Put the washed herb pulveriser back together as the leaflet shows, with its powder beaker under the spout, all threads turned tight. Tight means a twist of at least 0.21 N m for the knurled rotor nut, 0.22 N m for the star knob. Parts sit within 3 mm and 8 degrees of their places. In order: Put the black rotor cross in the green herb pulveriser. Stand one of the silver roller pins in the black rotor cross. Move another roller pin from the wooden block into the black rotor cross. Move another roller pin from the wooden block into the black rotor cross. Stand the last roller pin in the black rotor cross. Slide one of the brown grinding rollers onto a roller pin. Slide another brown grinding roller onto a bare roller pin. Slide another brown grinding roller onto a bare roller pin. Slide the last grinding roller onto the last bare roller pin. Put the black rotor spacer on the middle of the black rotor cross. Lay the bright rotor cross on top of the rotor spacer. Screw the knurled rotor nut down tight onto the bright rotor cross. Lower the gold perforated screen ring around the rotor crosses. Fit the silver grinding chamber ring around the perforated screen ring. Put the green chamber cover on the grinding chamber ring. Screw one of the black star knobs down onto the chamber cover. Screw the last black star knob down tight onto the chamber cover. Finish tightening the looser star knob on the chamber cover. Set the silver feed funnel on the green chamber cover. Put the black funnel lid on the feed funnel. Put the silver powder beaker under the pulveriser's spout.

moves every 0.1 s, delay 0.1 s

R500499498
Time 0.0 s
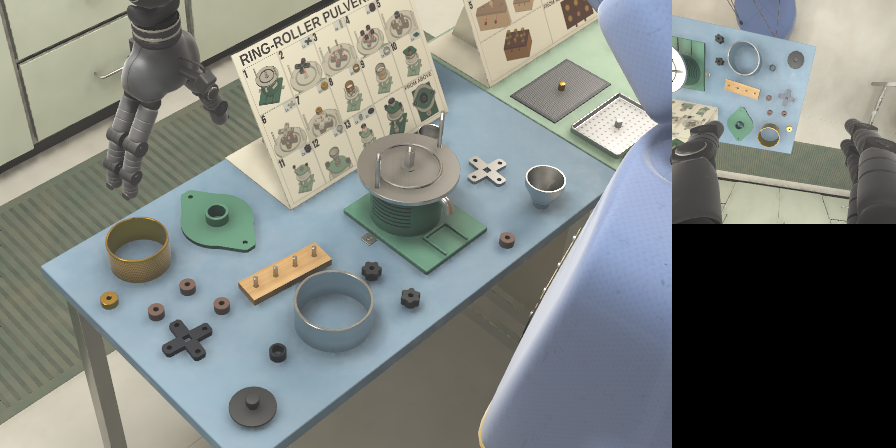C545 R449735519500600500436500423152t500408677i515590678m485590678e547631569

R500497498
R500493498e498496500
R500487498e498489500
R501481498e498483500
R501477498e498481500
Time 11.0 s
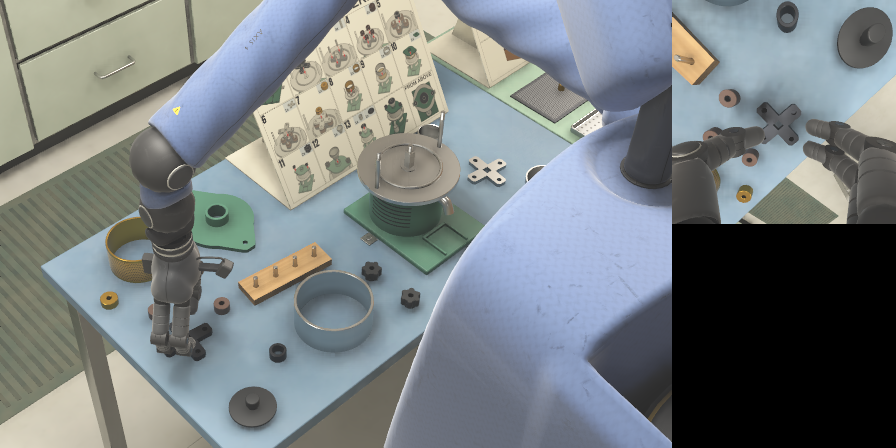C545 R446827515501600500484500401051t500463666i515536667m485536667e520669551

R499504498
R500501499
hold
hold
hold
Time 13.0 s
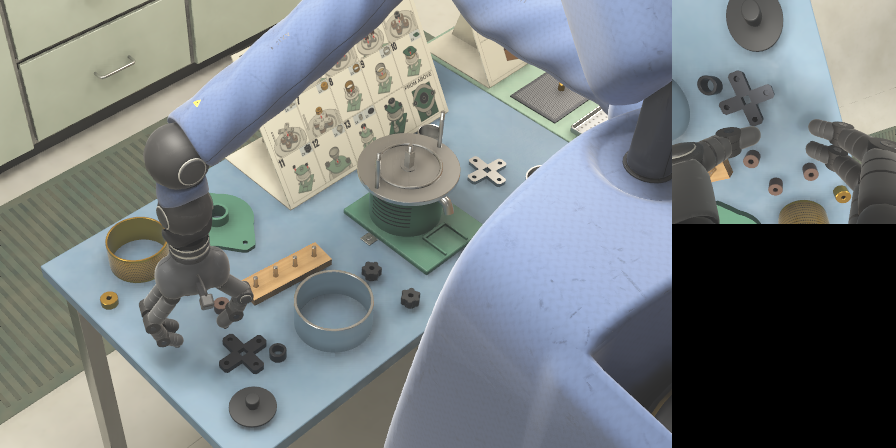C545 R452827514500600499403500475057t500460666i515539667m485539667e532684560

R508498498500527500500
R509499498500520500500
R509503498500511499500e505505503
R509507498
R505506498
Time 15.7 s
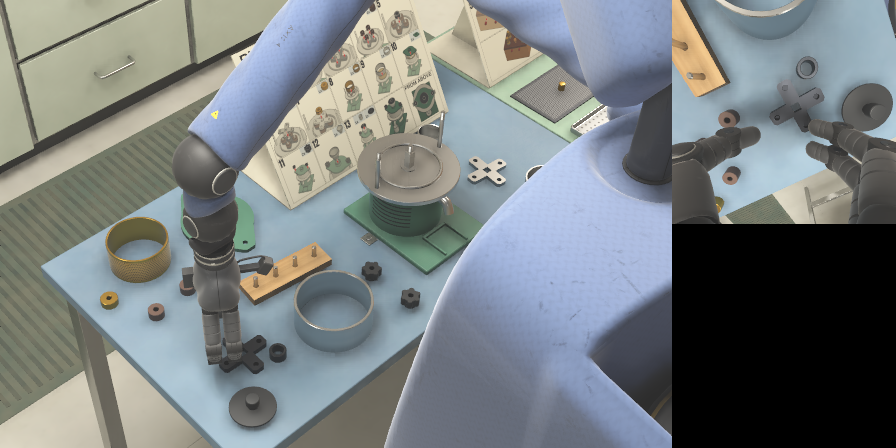C545 R461828513500600501523501403057t500460666i515539667m485539667e526665555

R502498499500457500500e488482487
R503499498500456500500
R503497499500456500500
R503498499500457500500e487483484
R502498499500458500500e494491492
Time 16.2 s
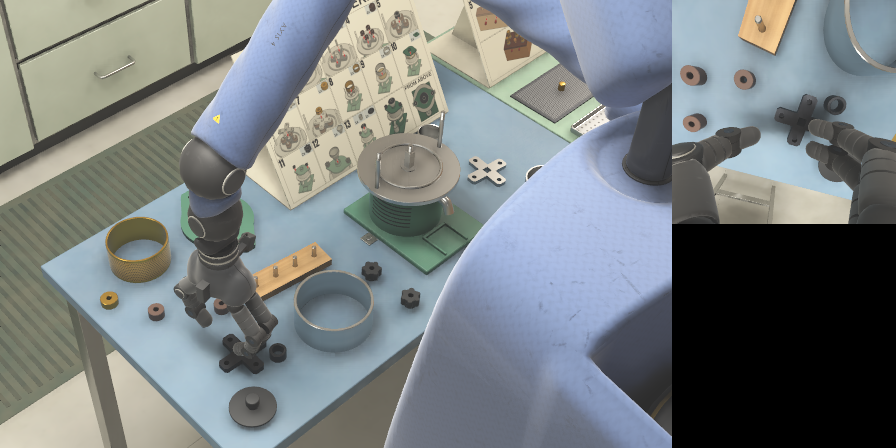C545 R462827513499600500588501452057t500460666i515539667m485539667e519655548

R502498498500459500500e499500499
R503498499500459500500e502504503
R503498499501459500500e500500500
R503499498501459500500e501502501
R502498498500459499500e501501501
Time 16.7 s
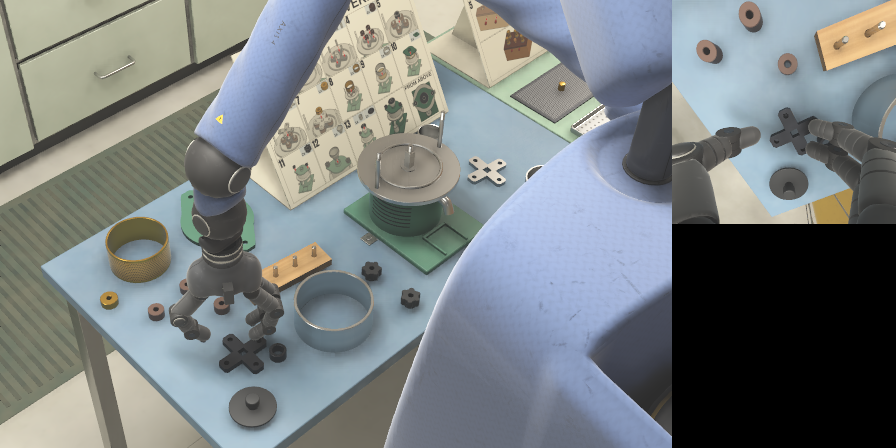C545 R464827513499600500596501529057t500460666i515539667m485539667e518651546

R502498498500459499500e501503502
R502498498500459500500e502503503
R502499498500459500500e507509509
R502499499500460500500e515519518
R503498499500464500500e520522522
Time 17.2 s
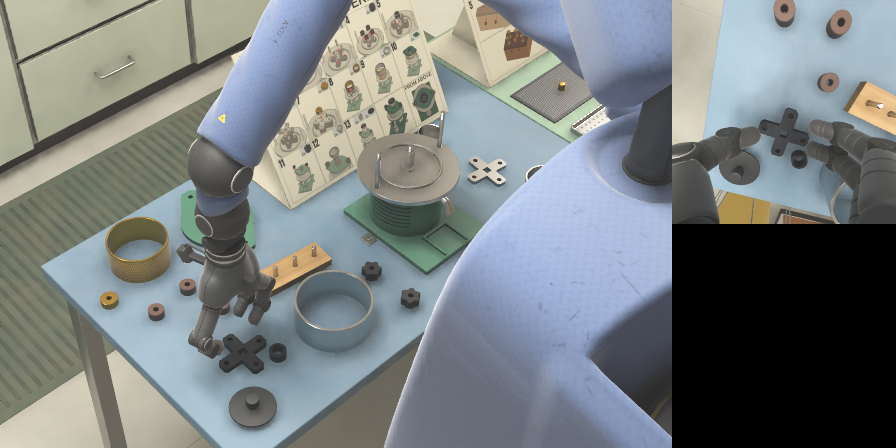C545 R465826513500600500554500584057t500460666i515539667m485539667e519652547

R504498499500471500500e519523520
R506501498501481500500e516524517
R509505498501492500500e516526516
R508506497e515525514
R504505499e511520510
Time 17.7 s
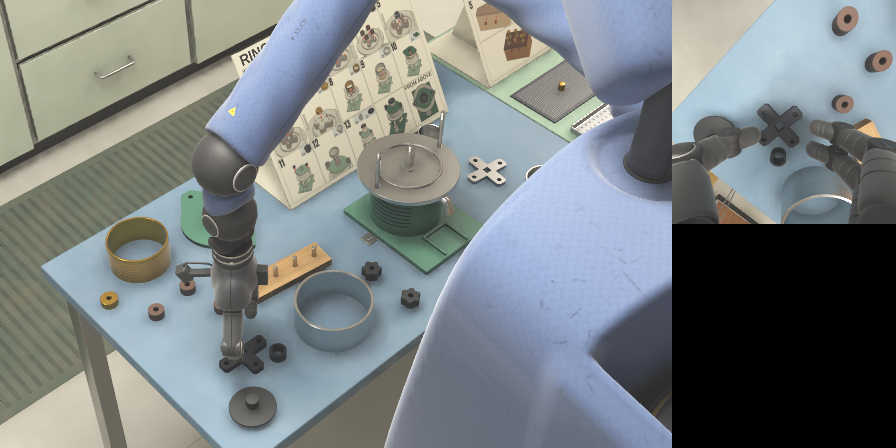C545 R468827512500600500504500600057t500460666i515539667m485539667e529664558

R500502499e505511505
Re502506502
hold
hold
hold
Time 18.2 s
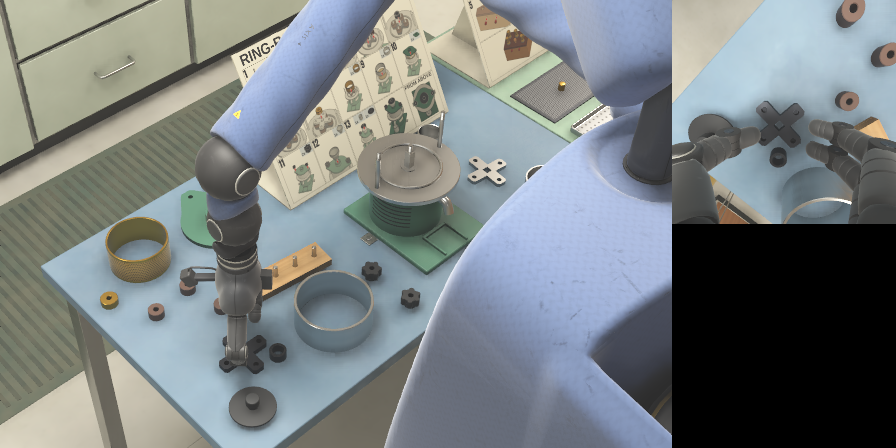C545 R469829512500600500504500600057t500460666i515539667m485539667e532669560

hold
hold
R499501499e505509504
R499503499e506516505
R499504499500501500500e506517505
R499504499e505515504
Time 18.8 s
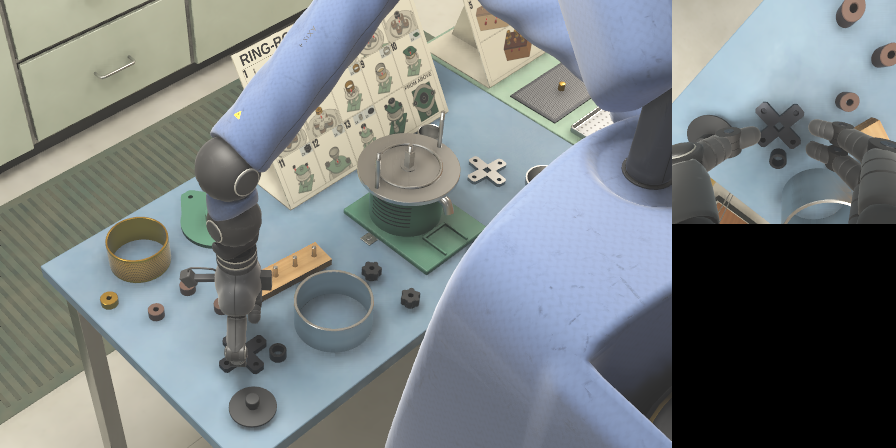C545 R469830513500600500504500600057t500460666i515539667m485539667e534672561

R500505499e502513503
R500504499
R499503499500501500500
R499503499
R499504499
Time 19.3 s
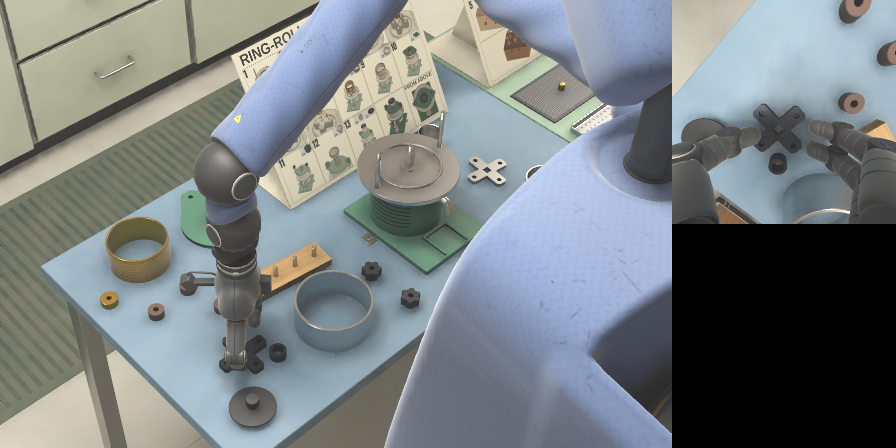C545 R469833513500600500506500600057t500460666i515539667m485539667e535677562

R500504499
R500504499
R500504499
R500504498
R500503498
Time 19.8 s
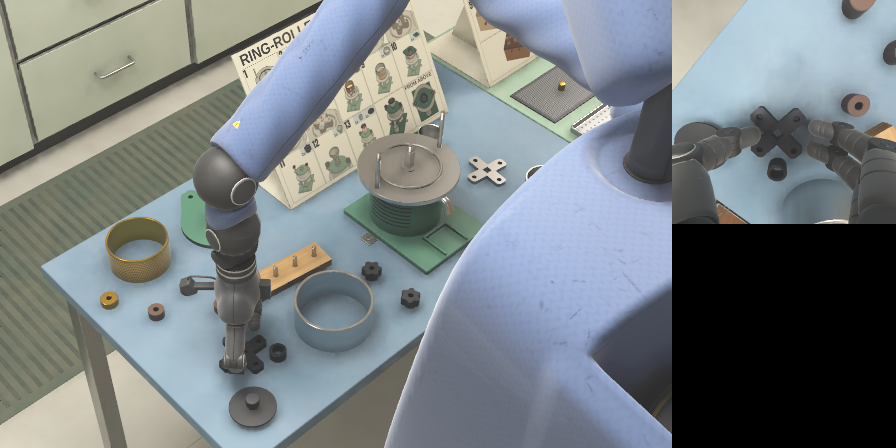C545 R468835513500600500506500600057t500460666i515539667m485539667e534679562

hold
hold
R500499499
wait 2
Rt500500499i500499499m500499499
R500502499t500505493i500495493m500495493e502508503
R500504499e505513503
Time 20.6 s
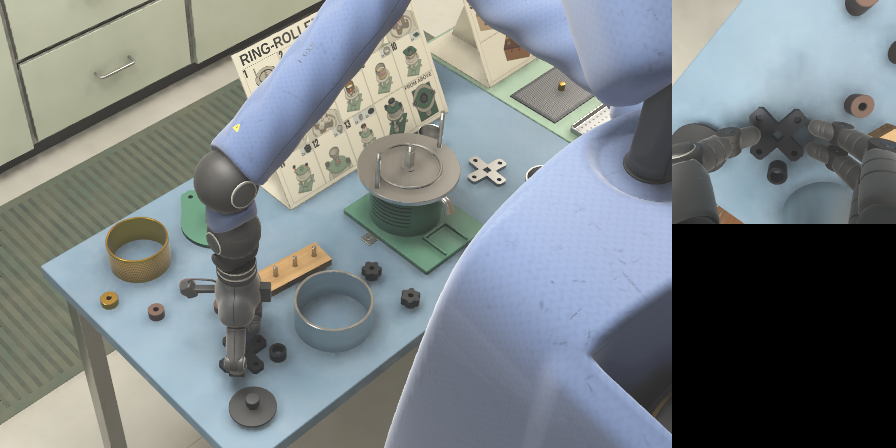C545 R468837513500600500506500600057t500460666i515539667m485539667e534680562

Rt500503497i500495495m500496495e505511503
Rt500499503i500500501m500500501
Rt500501504i500499502m500499502
hold
Rt500503499i500498499m500497498
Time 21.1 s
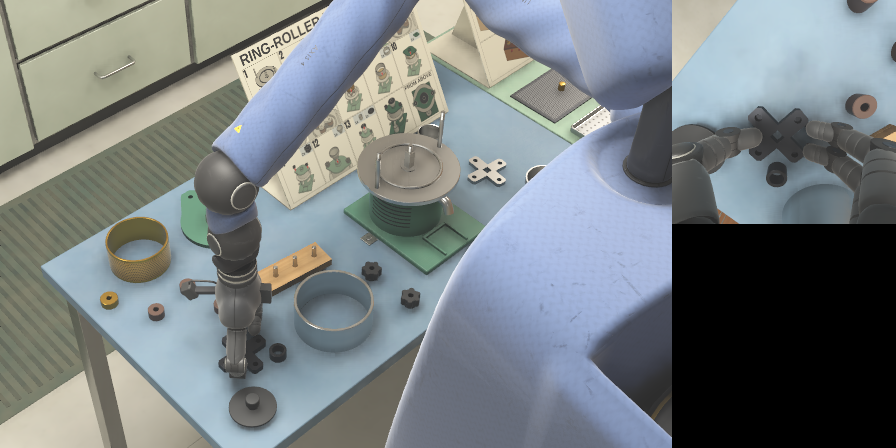C545 R469838513500600500506500600050t500462662i515535662m485535662e536683563

Rt500503498i500498498
Ri500497498m500497497
Rt500504498
R500496498t500505498m500497498e502504501
R500491499e507505504
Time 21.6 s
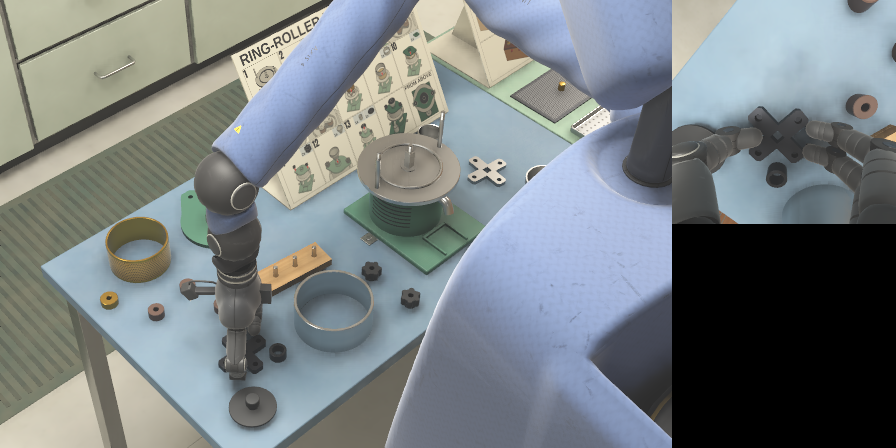C545 R469838513500600500506500600049t500463662i515535661m485534660e536683563

R503483502500501500500
R507475506500504500500t500506498i500496499m500495499
R512465513500509500500t500507497i500495498m500494498
R517459519500515499500
R522456524500519499500t500509496i500494498
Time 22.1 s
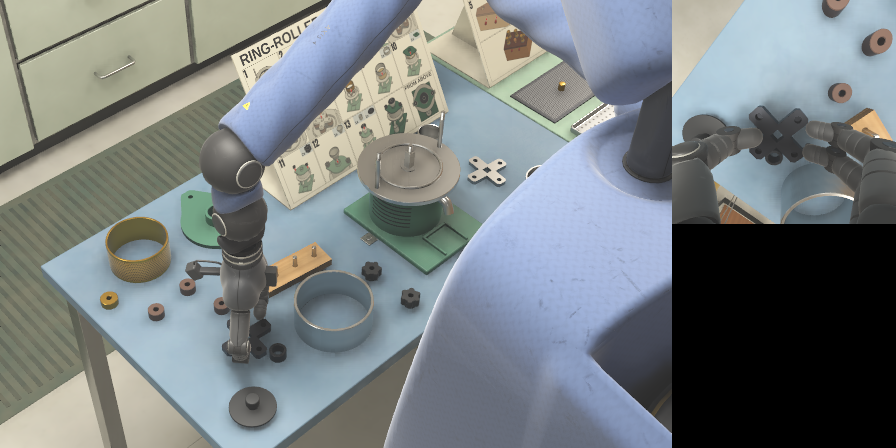C545 R472827516499600500513500599049t500463662i515535661m485534660e543678567

R525454526500521499500
R527452528500522499500
R526452528500522500500e545468514
R527453529500521499500
R527454530500521499500
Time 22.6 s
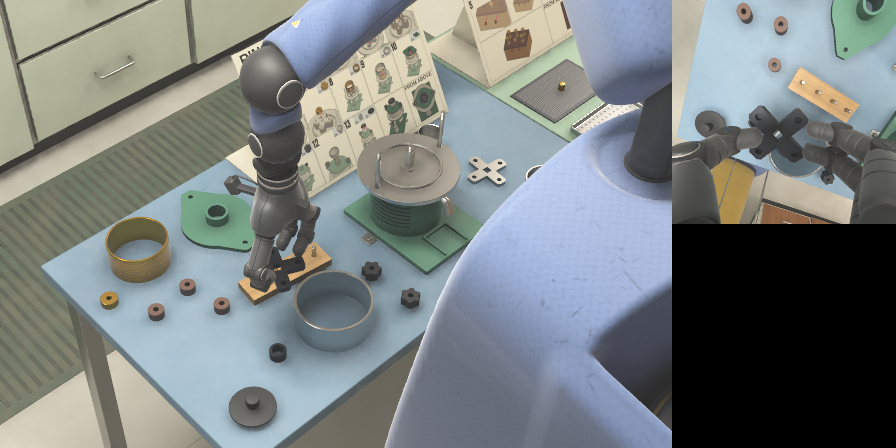C545 R485803531499600500549500587049t500463662i515535661m485534660e566662577

R530458533500522499500
R534466536500522499500
R537476540500522499500
R539485542500522499500e554495506
R540492543500522499500e552498504
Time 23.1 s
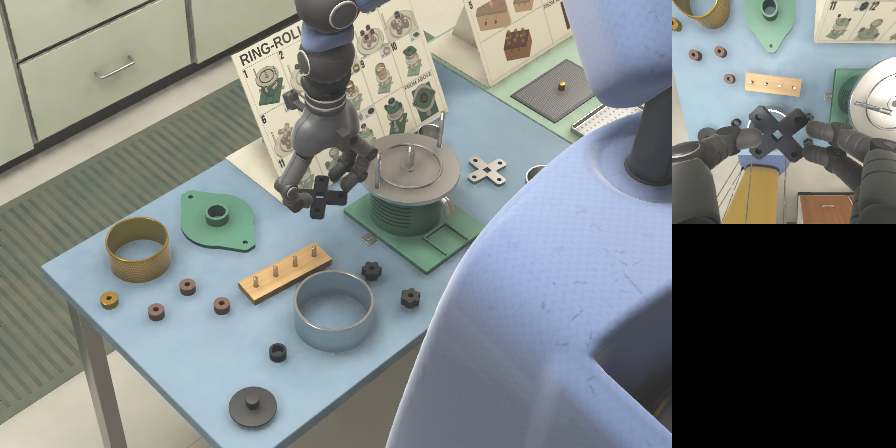C545 R503784550499600500580500560049t500463662i515535661m485534660e595651582

R540496543500522499500e552504503
R541498543500521499500e551506501
R541499543500521500500e549507499
R539501542501521500500e545508498
R537505539501520499500e538508497
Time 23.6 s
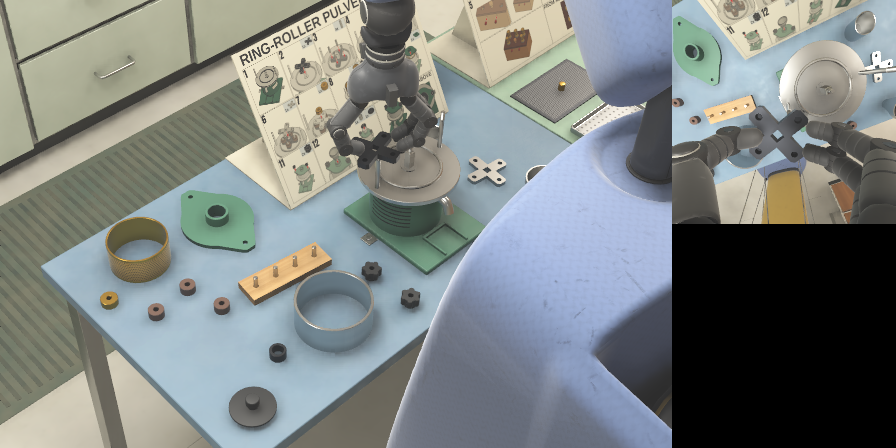C545 R523782572500600499596500527049t500463662i515535661m485534660e623652583

R530511531501516499500
R521516521501512499500
R511516511
R504514504500502500500
R500508500i500495499m500493497
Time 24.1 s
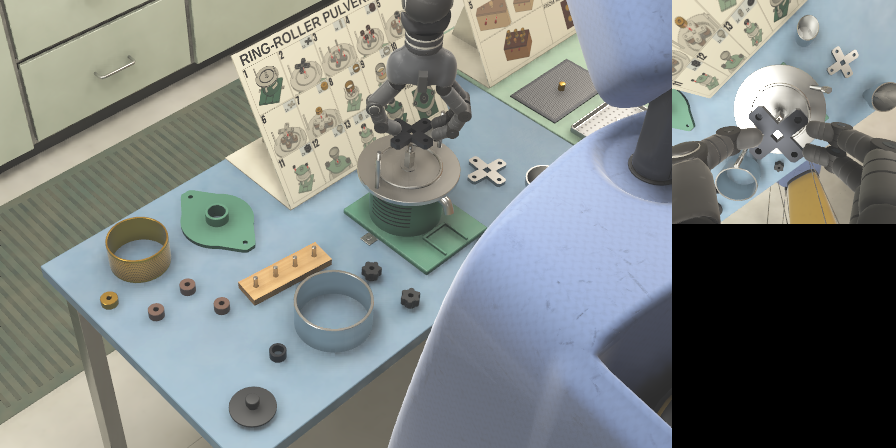C545 R540790590501600500600499496049t500463662i515535661m485534660e636658582

R500503498
R500499498
hold
hold
hold
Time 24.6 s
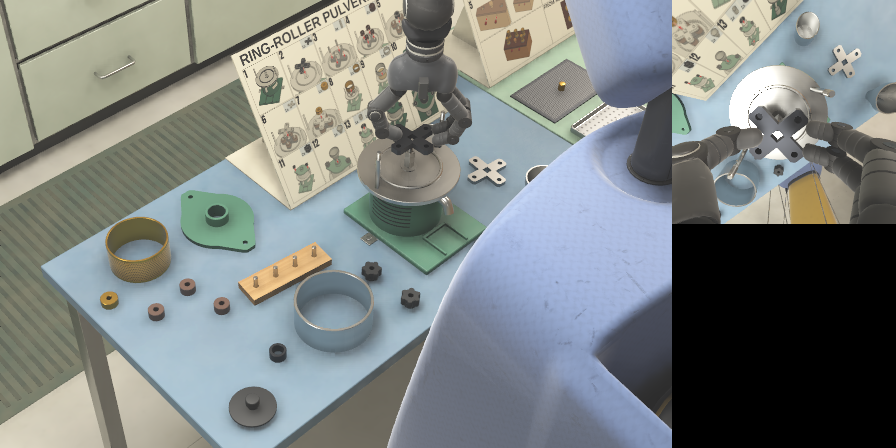C545 R540793590500600499600500496049t500463662i515535661m485534660e637660582

hold
R499499499501500501500
R499500499501499502500
R500500499501499503500
R500500499502499503500
R499501499
R499502499500500501500
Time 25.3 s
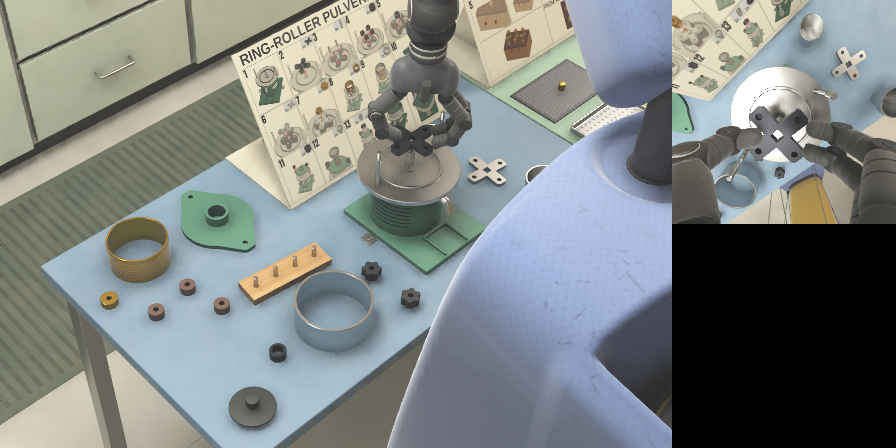C545 R540794591497600501600503497049t500463662i515535661m485534660e639661582

R499502499500500501500
R500502499
R500502498
R500502498
R500502499
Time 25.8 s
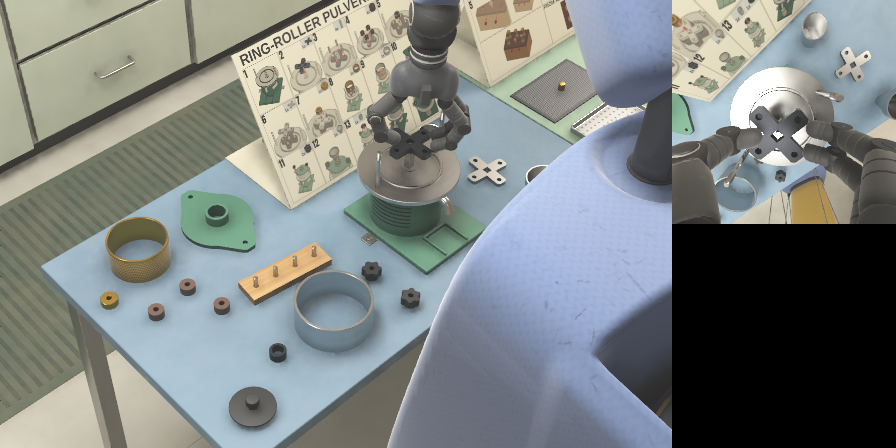C545 R539796591496600502600504497049t500463662i515535661m485534660e640662582

R500503499
hold
hold
hold
R500498498
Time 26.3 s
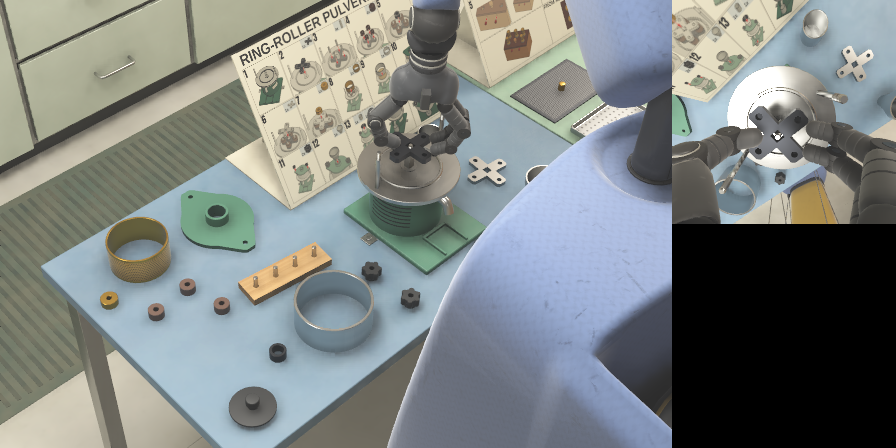C545 R540798591496600502600504497049t500463662i515535661m485534660e639663582

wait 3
Ri500493496m500493498
R500499499500501500500
R500500499
R500500498
R500500498
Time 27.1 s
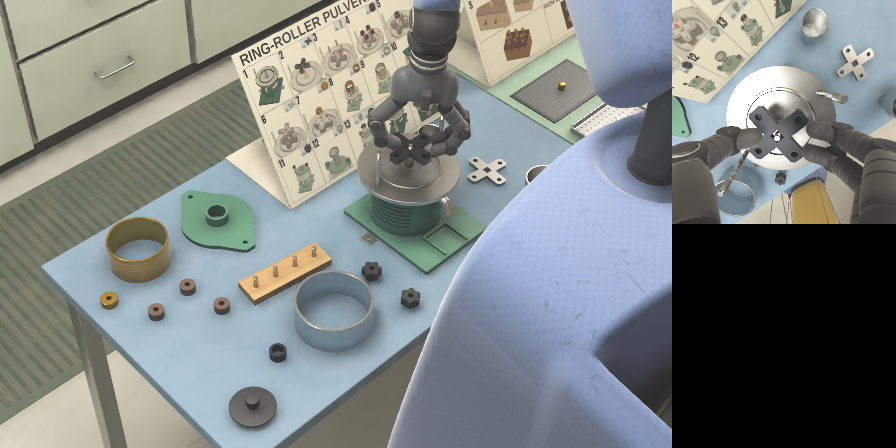C545 R540799591496600502600504496049t500463662i515535660m485534660e640664582

R500500498
R500501499
R500502499
R500503498
R500503498
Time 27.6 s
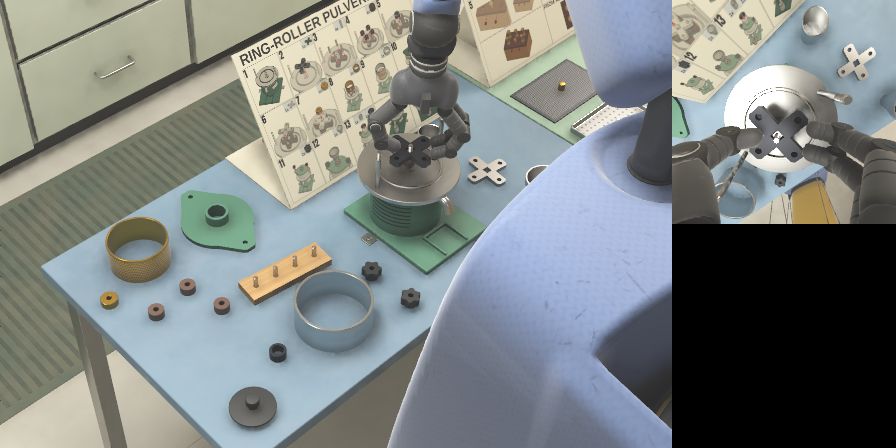C545 R540800591496600502600504496049t500463662i515535660m485534660e639665582

R500503498
R500503498
R500503498
R499503499
R499503499
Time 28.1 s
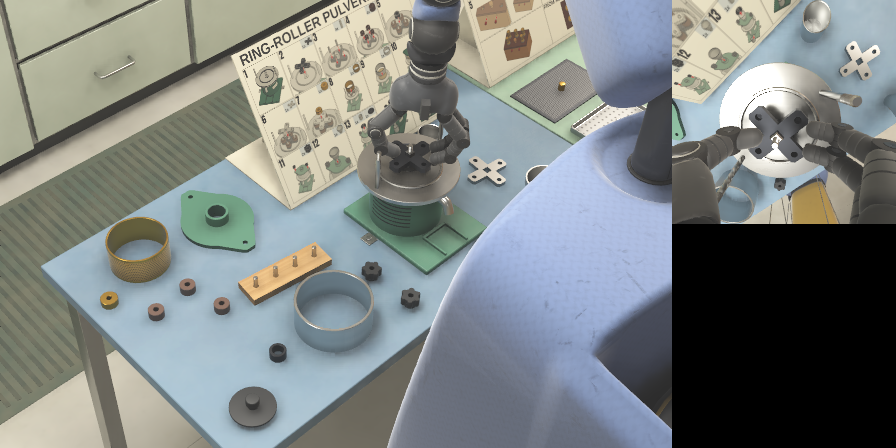C545 R540803591496600501600504496049t500463662i515535660m485534660e639666583

R500502498
R500502498
R500503499
R500503499
R499503498
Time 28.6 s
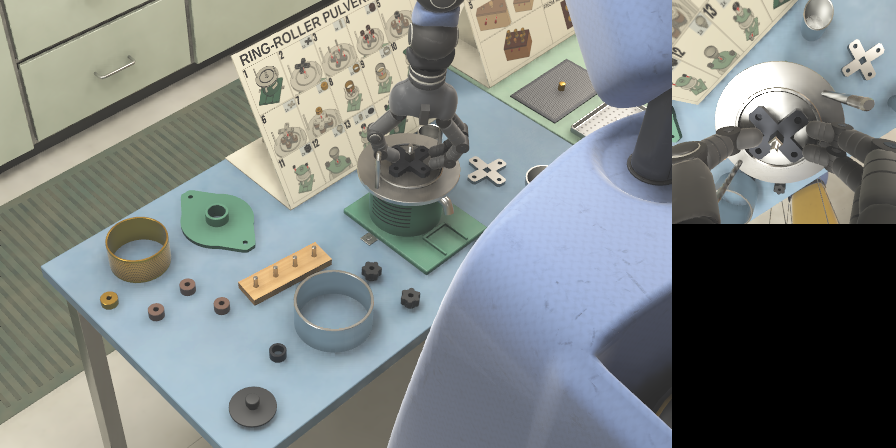C545 R540806591496600502600504496049t500463662i515535660m485534660e638668583

R499502498
hold
R500498499
hold
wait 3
R500496498t500505498i500496499m500496499
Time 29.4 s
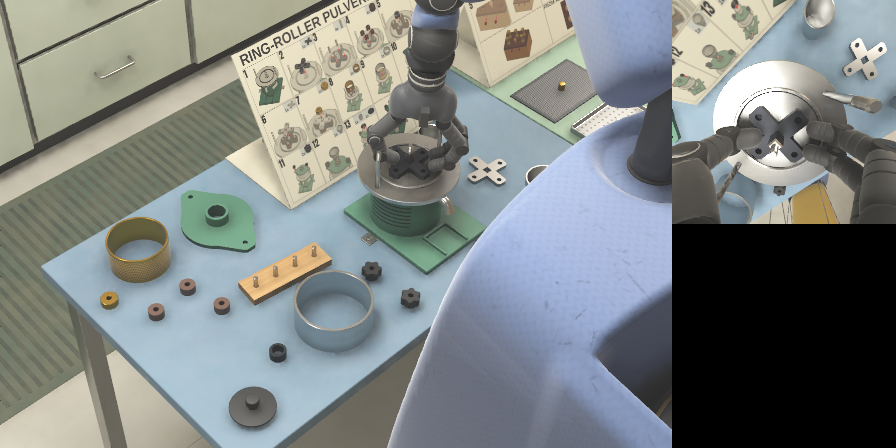C545 R540807591496600501600504496049t500463661i515535660m485534660e638669583

R500494498t500501500i500499500m500499500
R500494498t500499501i500502503m500501502
R499494499t500497504i500503504m500503504
R499493499500500499500t500497505i500504506m500504505
R500492499500500498500m500504505
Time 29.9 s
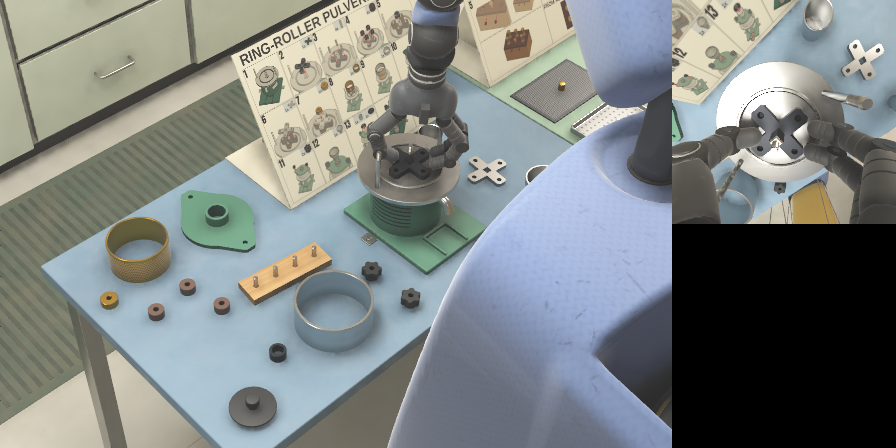C545 R540805591496600502600504496053t500461664i515537663m485536663e638668583

R500489498499500498500t500499501
R499486498499500497500t500499500
R499488499t500500498
R499491499500500498500t500500499
hold
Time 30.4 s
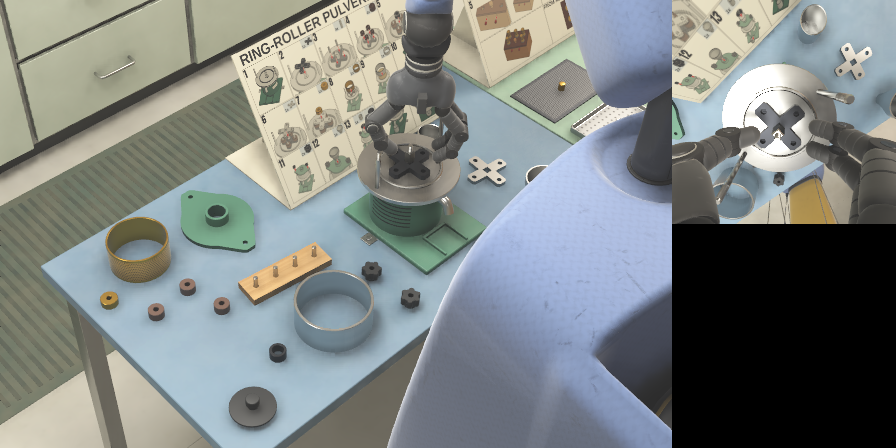C545 R540800591499600501600501496057t500459666i515539667m485539667e636665583

hold
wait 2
Rt500498502i500502502m500502502
Rt500486508i500509506m500509506
Rt500467513i500532513m500532513
Rt500459509i500542510m500542510
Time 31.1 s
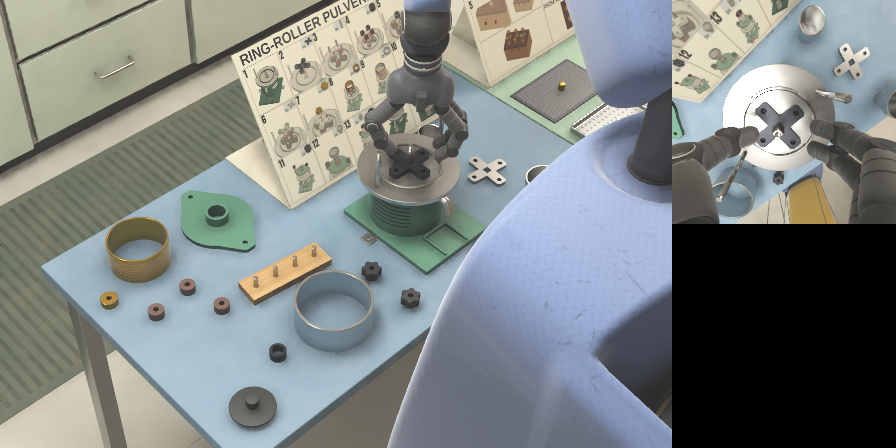C545 R540799591500600500600500496060t500458667i515541668m485541668e635664583

Rt500465503i500538504m500538504
hold
Ri500509499m500509499
Rt500497499
Ri500501500m500501500
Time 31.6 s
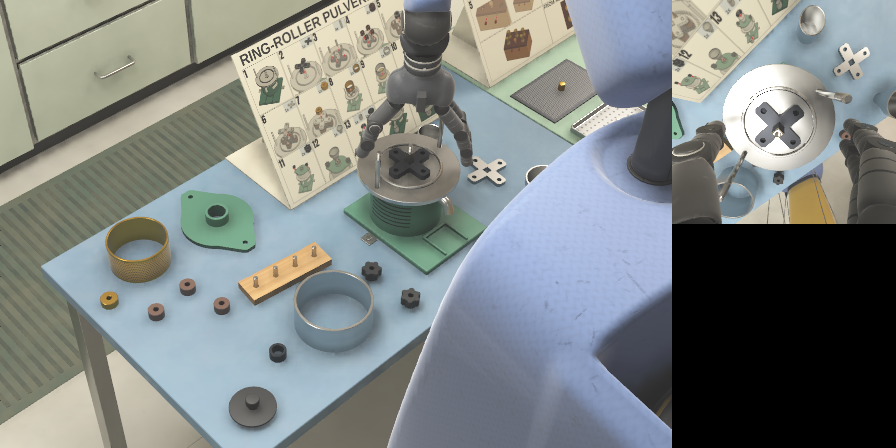C545 R540799591500600500600500496152t500410677i515589678m485590678e635664583

R498498497500501500500t500507500i500491500m500491500
R495498495500502500500t500512500i500488500m500488500
R490498492500503500500i500489499m500489499
R486497489500505500500t500509499i500490499m500490499
R482497486500507500500t500506499i500489499m500489499
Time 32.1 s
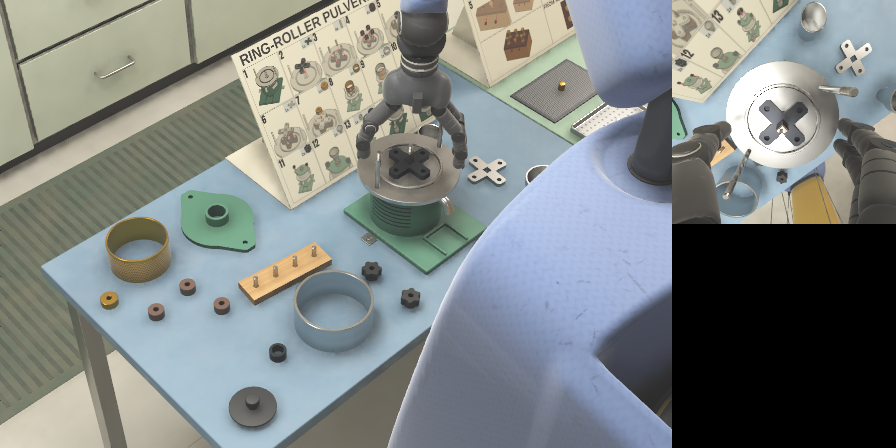C545 R538799590500600500600500494139t500418677i515580679m485580679e633665583

R478497483500508500500t500506500i500488500m500488500e480501503
R475497482500508500500t500506500i500488500m500488500e477501503
R474496481500509500500t500507500i500487500m500487500e475501502
R476497481500509500500t500508500i500487500m500488500
R476496481500509500500t500508500i500487500m500488500
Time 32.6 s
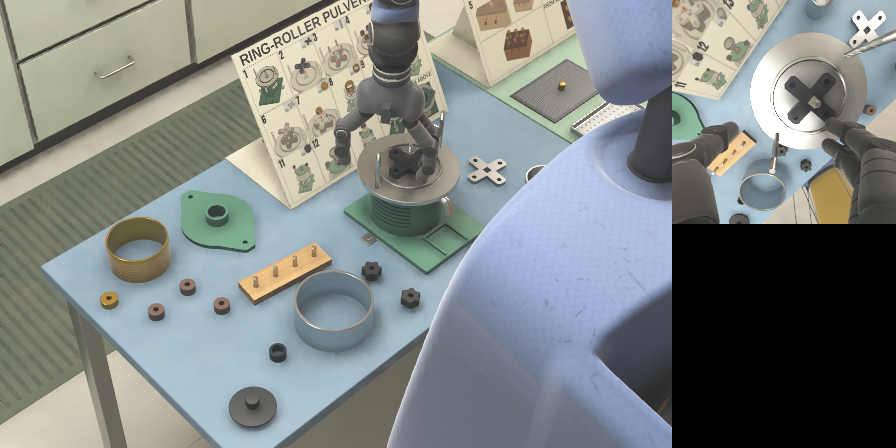C545 R527798582500600500598500480112t500428677i515563678m485564678e622665585

R476497481500509500500t500509500i500487500m500488500
R476499481500509500500t500509500i500488500m500488500
R475500481500509500500t500510500i500488500m500488500
R476501482500509500500t500510500i500488500m500488500
R476502482500509500500t500510500i500495500m500495500e477506500
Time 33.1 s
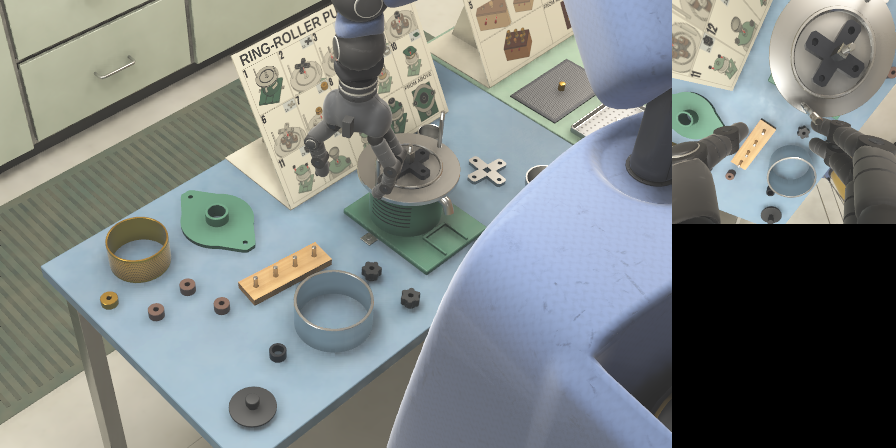C545 R512798571501600500592499462078t500443677i515543678m485544678e608667585

R476504482500509501500t500511500i500495500m500495500e474506498
R476505482500509501500t500512500m500497500
R477507482500508500500t500512500
R477507483500508500500t500502500i500497500m500497500
R477510483500509500500t500503500i500499500m500499500
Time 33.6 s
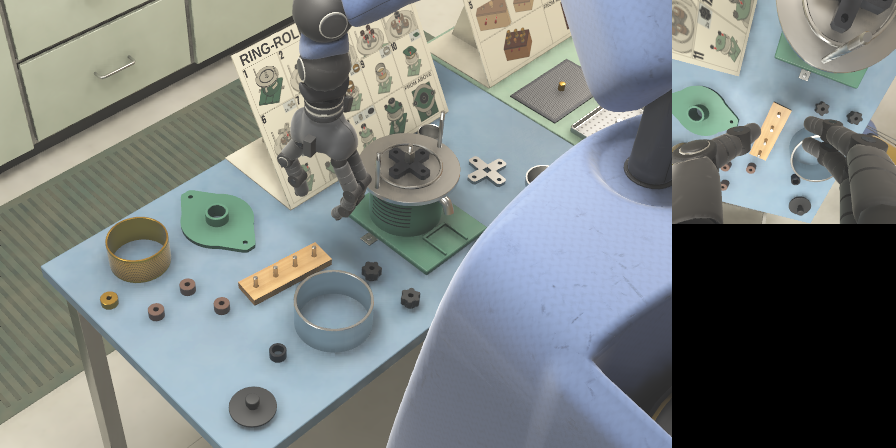C545 R499801562500600500584500447053t500460677i515535678m485536678e594670584

R477511483500509500500t500503499i500498500m500498500
R478511483500509501500t500509498i500495499m500495499
R478511482500509501500t500502500i500499500m500499500
R478511483500509500500i500502500m500501500
R478512483501509500500e475512493
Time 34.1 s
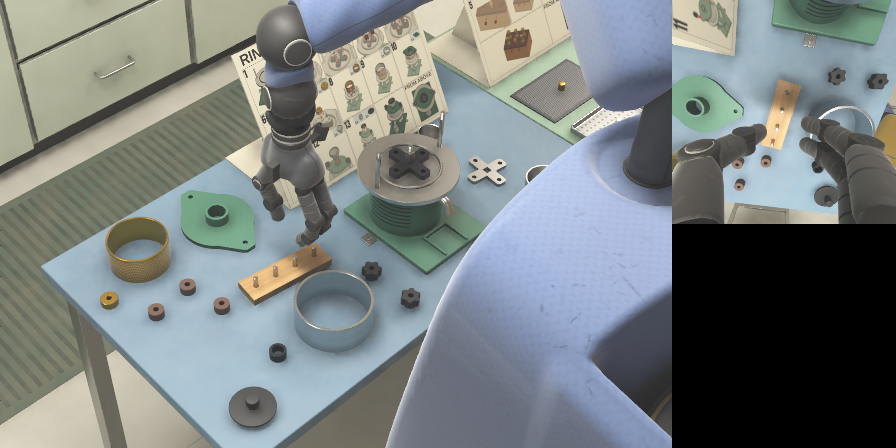C545 R487808554500600499574499433042t500466676i515531677m485532678e581678582

R478513483501509500500
R479513484500509501500
R482516484500509501500
R484513487500507501500
R487513490
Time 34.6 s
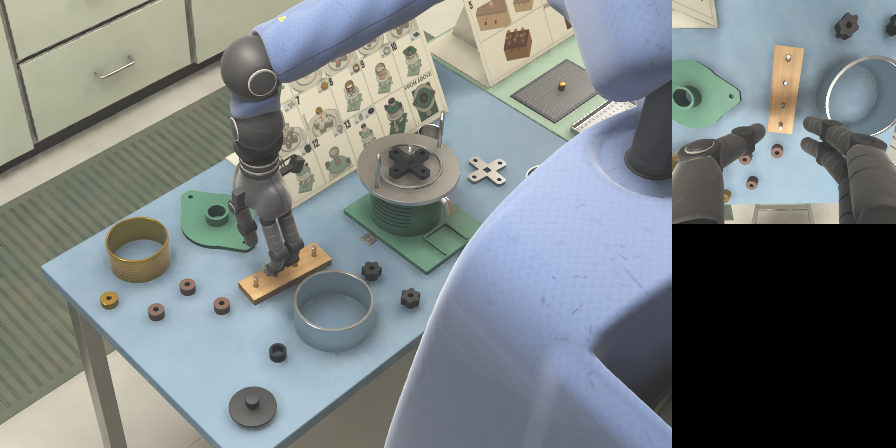C545 R475816545500600499561499421047t500464677i515534678m485534678e568685578

R491511493501501500500
R496509496
R499505498
R500502498
hold
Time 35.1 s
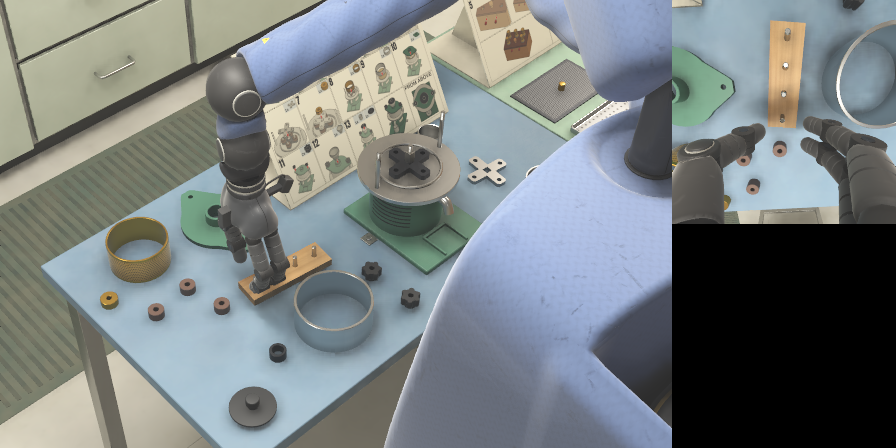C545 R471822543500600500559500419047t500464677i515534678m485534678e563690576

hold
hold
R500499499
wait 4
Rt500504500i500497500m500496500
R499500500t500512500i500489500m500489500
R499502500t500512500m500489500
R499504500t500501500i500499500m500499500
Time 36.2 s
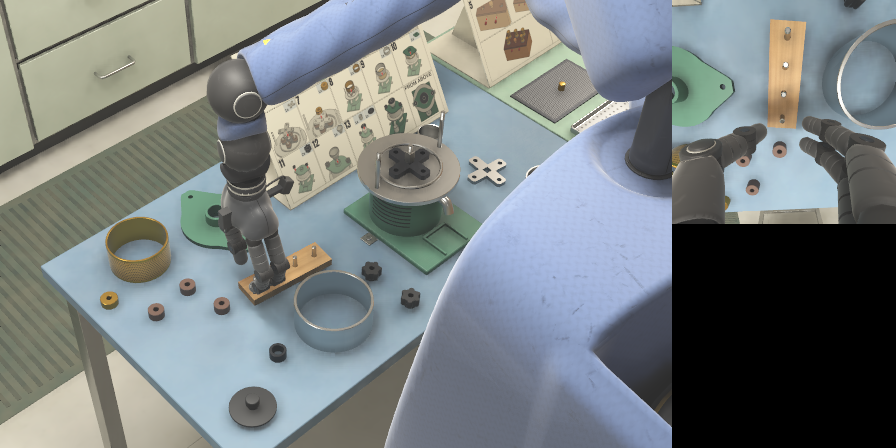C545 R471822543500600500559500419040t500468677i515531678m485530678e563691576

R499504500t500505498i500497499m500496499
R500504500t500501500i500500501m500499500
R500504500t500507498i500495499m500495499
R500504500t500509498i500493499m500494499
R500504499t500501501i500497500m500498501
